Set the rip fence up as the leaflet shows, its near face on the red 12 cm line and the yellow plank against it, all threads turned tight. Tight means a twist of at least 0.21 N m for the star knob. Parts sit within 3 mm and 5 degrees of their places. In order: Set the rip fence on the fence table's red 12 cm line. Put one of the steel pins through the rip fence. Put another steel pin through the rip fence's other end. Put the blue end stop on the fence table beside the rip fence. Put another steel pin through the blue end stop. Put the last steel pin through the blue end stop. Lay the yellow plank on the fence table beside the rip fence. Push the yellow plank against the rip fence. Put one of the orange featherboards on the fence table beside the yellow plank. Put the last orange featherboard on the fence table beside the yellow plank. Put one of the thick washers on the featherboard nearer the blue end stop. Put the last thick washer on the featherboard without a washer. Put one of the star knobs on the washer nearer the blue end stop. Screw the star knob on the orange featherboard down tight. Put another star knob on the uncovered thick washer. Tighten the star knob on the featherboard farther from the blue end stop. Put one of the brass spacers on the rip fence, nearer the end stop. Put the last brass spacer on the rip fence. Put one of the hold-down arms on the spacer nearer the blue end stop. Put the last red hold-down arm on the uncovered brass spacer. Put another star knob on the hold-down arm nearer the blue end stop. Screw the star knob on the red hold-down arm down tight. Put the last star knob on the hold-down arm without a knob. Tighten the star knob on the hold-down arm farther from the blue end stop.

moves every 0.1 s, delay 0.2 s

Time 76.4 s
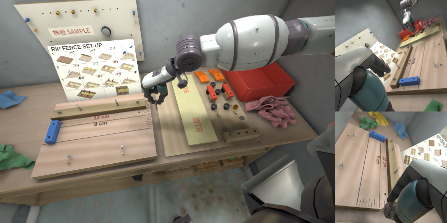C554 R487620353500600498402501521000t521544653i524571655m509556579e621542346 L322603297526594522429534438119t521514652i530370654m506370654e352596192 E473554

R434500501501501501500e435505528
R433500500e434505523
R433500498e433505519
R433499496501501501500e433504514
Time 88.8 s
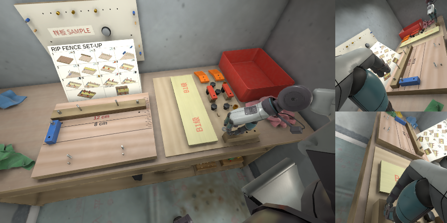C554 R571642328500600500402500518000t522542653i525569655m509554588e671538258 L322604297526594522429534438119t521514652i530370654m506370654e353596192 E473554

R500498500
R500489500m500500496
R500480500
R500475500e501500487
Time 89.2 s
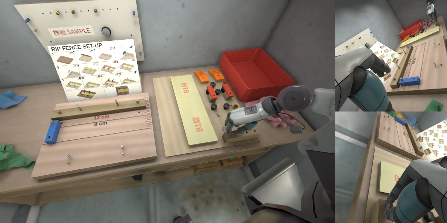C554 R571642328500600500402500518000t521542653i525569655m509554583e671538258 L322604297526594522429534438119t521514652i530370654m506370654e353596192 E473554

R498475500m500501498e500500490
R491479505e500501502
R480485510e498502521
R462487518m500501499e495504545
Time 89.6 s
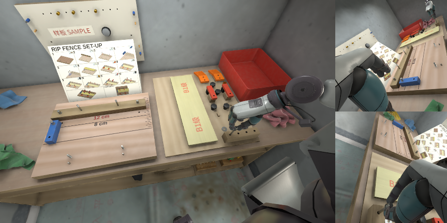C554 R570632328500600500402500518000t521542652i525569655m509554580e671537253 L321603297526594523429534438119t521514652i530370654m506370654e352596192 E473554

R448490523e491506564
R439491524500501500500e485506574
R436492522e478507577
R435493519
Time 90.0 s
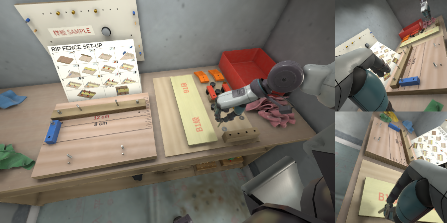C554 R552626336500600499402500518000t521542652i525569655m509555579e669539270 L322603297526594522429534438119t521514652i530370654m506370654e352596192 E473554

R435493518
R434495516501501501500
R434495514
R433496512501501500500
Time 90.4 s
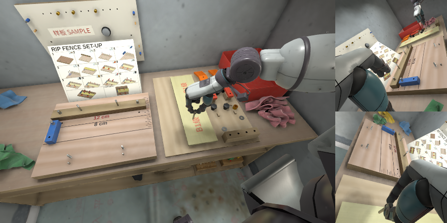C554 R525623344500600499402501519000t521542652i525569655m509555579e657541304 L322604297526594522429534438119t521514652i530370654m506370654e352596192 E473554

R433497510
R432497507500501501500e442501557
R433497506e439499551
R433497504501501501500e437501545
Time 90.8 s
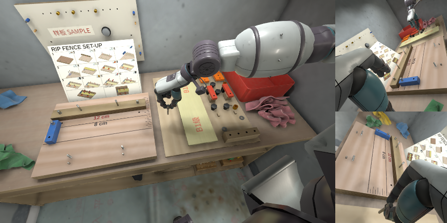C554 R496621349501600499402501520000t521542652i525569655m509555579e636542333 L322604297526594522429534438119t521514652i530370654m506370654e352596192 E473554

R432497502e435504540
R433499499e433505535
R433499497501501501500e432507529
R432498496e432505524
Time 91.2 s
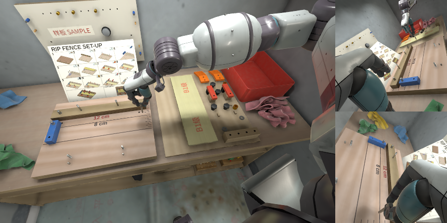C554 R467620350501600499402501521000t521542652i525569655m509555579e608542353 L322603297526594522429534438119t521514652i530370654m506370654e352595192 E473554

R433500494e431505520
R434501491500501500500e431507515
R434500489e431507510
R434500487501501501500t502507498e431506506
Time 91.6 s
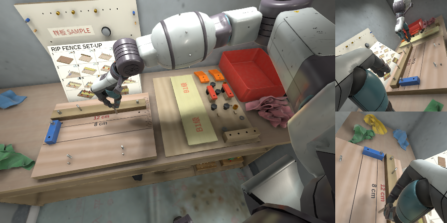C554 R438620347501600499402501522000t521542652i525569655m509555579e579544364 L322604297526594522429534438119t521514652i530370654m506370654e352596192 E473554

R435503484e432507502
R435503482501501501500e433507497
R435501481e434506492
R437504477e435508489
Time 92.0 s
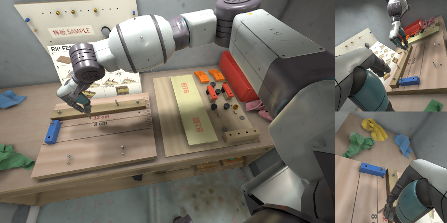C554 R410620341501600499403501523000t522542652i525569655m509555579e549547367 L322603297526594522429534438119t521514652i530370654m506370654e353596192 E473554

R440507474501501501500e437509486
R445508474e443510483
R452507476e450509482
R466510481e464509485
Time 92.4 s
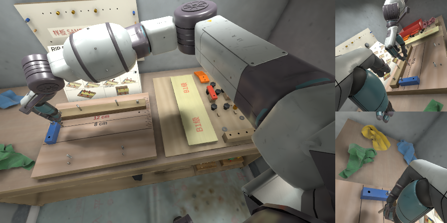C554 R383622330500600499403501524000t522542652i525569655m509555579e520549363 L322604297526594522429534438119t521514652i530370654m506370654e353596192 E473554

R480512488
R491509496
R498507500500501500500
hold
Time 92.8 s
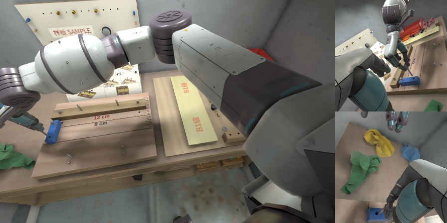C554 R369626323500600500403500525000t522542652i525569655m509555579e503553357 L322604297526594522429534438119t521514652i530370654m506370654e353596192 E473554

R501501500
hold
hold
hold
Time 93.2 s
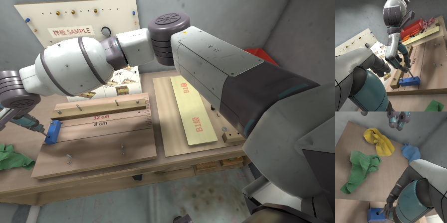C554 R369627323500600500403500525000t522542652i525569655m509555579e502554356 L322604297526594522429534438119t521514652i530370654m506370654e352596192 E473554

R499502501499500500500
R499504502498499499500
R499506501
R499505501499500499500
R500506500
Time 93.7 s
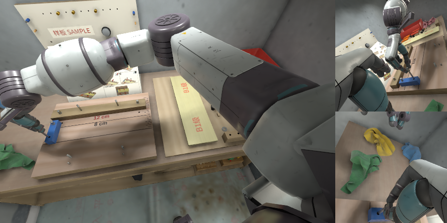C554 R369628323501600498403501525000t522542652i525569655m509555579e502555356 L322604297526594522429534438119t521514652i530370654m506370654e352596192 E473554

R500506500
R500506500
R500505500
R500505500
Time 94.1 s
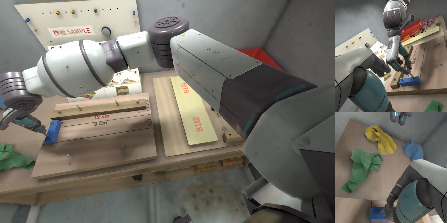C554 R369630323502600497403502525000t522542652i525569655m509555579e502556355 L322604297526594522429534438119t521514652i530370654m506370654e353596192 E473554

R500506500
R500506500
R500505500
R500505501
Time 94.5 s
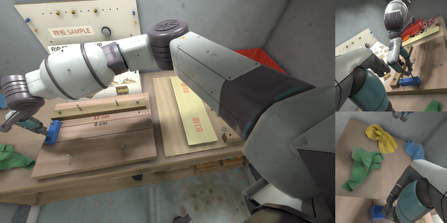C554 R369633323502600497403502525000t522542652i525569655m509555579e502558355 L322604297526594522429534438119t521514652i530370654m506370654e352596192 E473554

R500505501e499500500
R500506500e499500500
R500505499
R500505500
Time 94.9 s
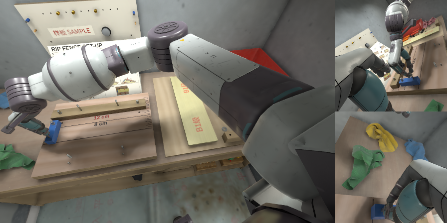C554 R369635324502600497403503525000t522542652i525569655m509555579e502559355 L322604297526594522429534438119t521514652i530370654m506370654e352596192 E473554

R500505500
R501506500
R501506500
R500506500
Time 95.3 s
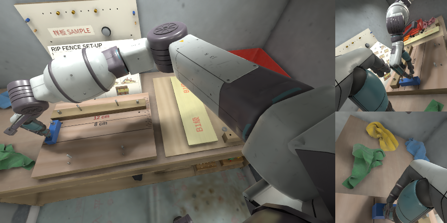C554 R369637323502600497403502525000t522542652i525569655m509555579e501560355 L322603297526594522429534438119t521514652i530370654m506370654e353596192 E473554

R500506500
R500506500
R500505500
hold
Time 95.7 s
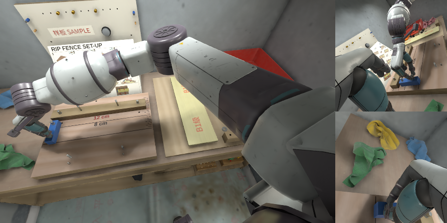C554 R369640323502600497403502525000t522542652i525569655m509555579e501562354 L322603297526594522429534438119t521514652i530370654m506370654e352596192 E473554

hold
hold
Rt501504499i501496498
Rt500499500i500499500
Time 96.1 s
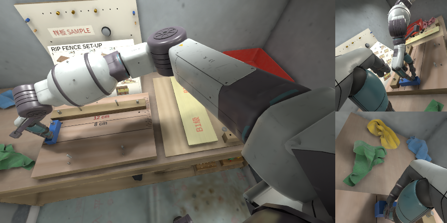C554 R369641323502600497403502525000t522542652i525569655m509555579e501563354 L322603297526594522429534438119t521514652i530370654m506370654e353596192 E473554

Ri500501500
Rt500499500
Ri500501500
Rt500499500i500501500
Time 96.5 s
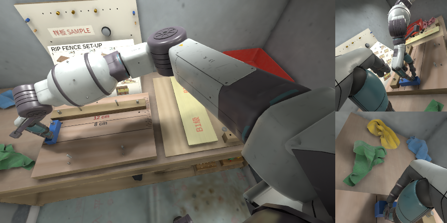C554 R369641323502600497403502525003t522540653i525570655m509555579e501563354 L322603297526594522429534438119t521514652i530370654m506370654e353596192 E473554

Rt500495500i499505500m500500501
Rt500492500i498510499m500500502
Rt500494501m500499509
Rt500498501i499505500m500499506
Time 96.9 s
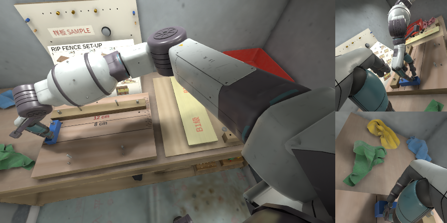C554 R369641323502600497403502525007t522537653i524574655m509555579e501562354 L322603297526594522429534438119t521514652i530370654m506370654e353596192 E473554

Rm500497506
Rt500502500m500498505
R500497500t500502500
R500490500
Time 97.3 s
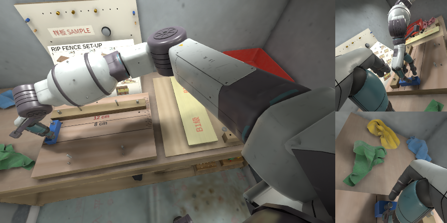C554 R369641323502600497403502525013t522533654i523581655m509553587e501562354 L322603297526594522429534438119t521514652i530370654m506370654e353596192 E473554

R500486500m500501502
R500486500
R500491500m500501502e499491501
Rm500501502e499494501
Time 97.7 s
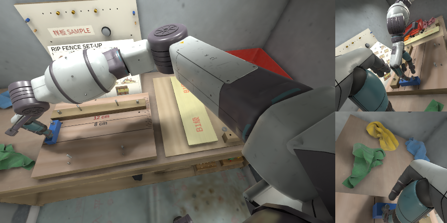C554 R369637323502600497403502525012t522535654i523581655m509553591e502561355 L322603297526594522429534438119t521514652i530370654m506370654e353596192 E473554

hold
hold
hold
R500499500
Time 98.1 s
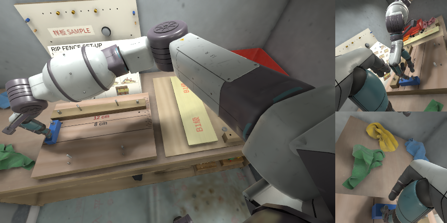C554 R369636323502600497403502525012t522535654i523581655m509554593e502559355 L322604297526594522429534438119t521514652i530370654m506370654e353596192 E473554

Ri500501500
Rt499491501i499513500m499502505
Rt497466501i499538497m498517528
Rt498444493i502561486m496557546
Rt501436478i505556480m498587533
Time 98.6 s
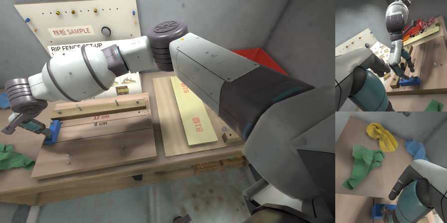C554 R369635323502600497403502525013t522535654i523582655m509554593e502558355 L322603297526594522429534438119t521514652i530370654m506370654e352596192 E473554

Rt500458480i504538480m499585506
Rt501477483i505519487
Rm500520492
Rt501497495
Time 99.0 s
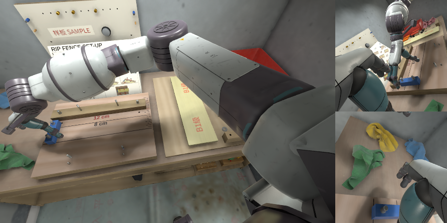C554 R369635323502600497403502525119t521464639i526652637m505640639e502558355 L322603297526594522429534438119t521514652i530370654m506370654e353596192 E473554

hold
R503499500t500507506i501497502m500498502
R513494501500499500500t501510510i500494506m500495506
R526489503500498500500t501511510i500491509m500492509
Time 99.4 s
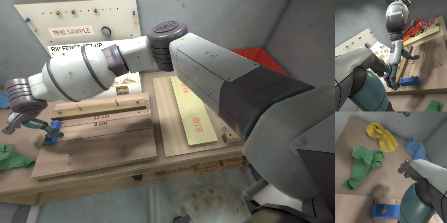C554 R369635323502600497403502525119t521456630i529660630m505660632e502558355 L322603297526594522429534438119t521514652i530370654m506370654e353596192 E473554

R543489506500497500500t500504504i500490509m500490509e540491517
R557492508500496500500t500502501i500495504m500494504e553491519
R564496510500496500500i500496503m500496503e561492518
R565498511499496500500e564493515
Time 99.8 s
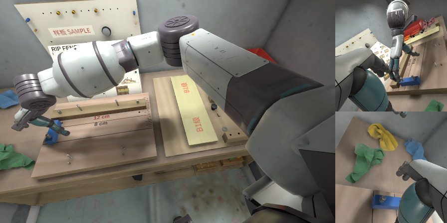C554 R377632324502600498403502523119t522466640i530653638m505653639e512556360 L322604297526594523429534438119t521514652i530370654m506370654e353596192 E473554

R565500513499495500500t500501500e565493512
R564501515500495499500t500502501e566492508
R564501516500495499500t500498499i500498501m500499500e566491503
R564501516499495499500t500500501i500497502m500498501e567490499
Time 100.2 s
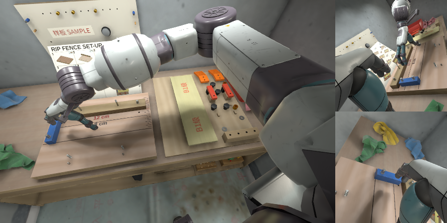C554 R407630329500600498401500516119t522467640i530647642m505648643e539553366 L322603297526594523429534438119t521514652i530370654m506370654e352596192 E473554

R565504517499496499500t500499500i500501500m501500500e567490495
R564504519499496499500t500499500i500501500e566489491
R563503521500495500500t500501500i500499500m500499500e565488487
R562504522500495500500i500500499m500500499e564488483
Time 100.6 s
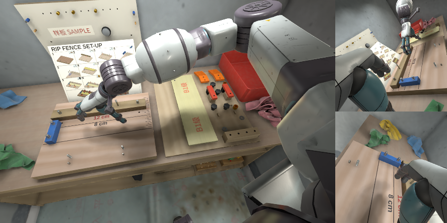C554 R431631335500600499400500510119t522468641i530645644m506646644e568550366 L322603297526594523429534438119t521514652i530370654m506370654e353596192 E473554

R562506522499495499500e561489480
R561504524499496499500m500501500e558489477
R561506524499496499500i500501500e555491475
R561506525500495500500e552493472
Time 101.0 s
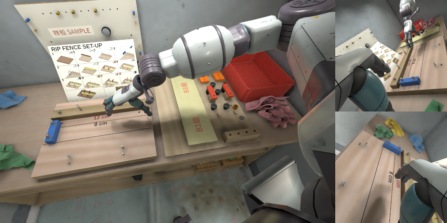C554 R457632344499600499400499503119t522469641i530646643m506646643e596545359 L322604297526594523429534438119t521514652i530370654m506370654e353596192 E473554

R561506527500495500500
R560507528500496500500
R560508529500496499500
R559508530500496499500e533500472
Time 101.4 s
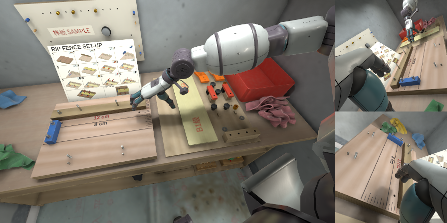C554 R487635356499600499400499495119t522469641i530647642m506647644e620543346 L322603297526594523429534438119t521514652i530370654m506370654e353596192 E473554

R558510531499496499500e526500476
R555511532499496500500e522501479
R551513530500496500500e515504484
R544513527500496499500e510503489
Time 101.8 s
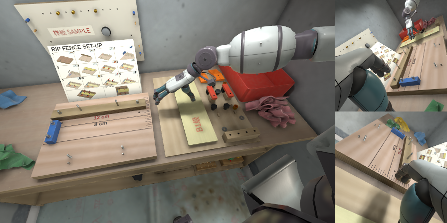C554 R512638369498600499401498489119t522469641i530647642m506647644e635543334 L322603297526594523429534438119t521514652i530370654m506370654e352596192 E473554

R532513520500497499500e504502495
R520514513e501502499
R508508507
hold
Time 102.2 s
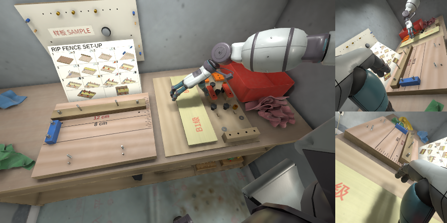C554 R529643379498600499401498483119t522469641i530647642m506647644e640545329 L321603297526594523429534438119t521514652i530370654m506370654e352596192 E473554

hold
hold
hold
R500501499
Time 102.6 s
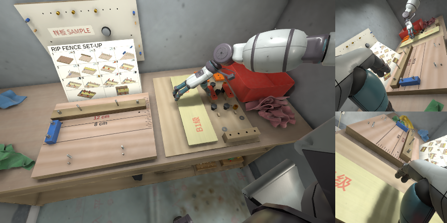C554 R533646381498600499401498483119t522469641i530647642m506647644e640545329 L322603297526594522429534438119t521514652i530370654m506370654e353596192 E473554

R498506496
R496513492
R495519492
R497521494
